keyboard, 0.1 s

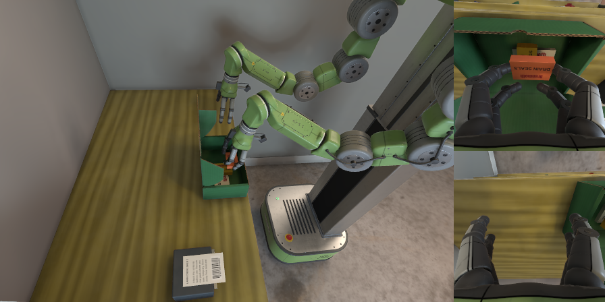R 27 642 793, -14 99 -2, 11 0 -99, 126, tips 18 -75 147, 18 74 147, -18 74 147, -18 -74 147. L 52 653 527, -32 95 -4, 12 0 -99, 62, tips 19 43 147, 18 -36 147, -18 -21 144, -18 22 144. Base. Camera 1546, 5 76 65, 100 -7 0

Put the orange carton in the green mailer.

L> a10 f13 x15
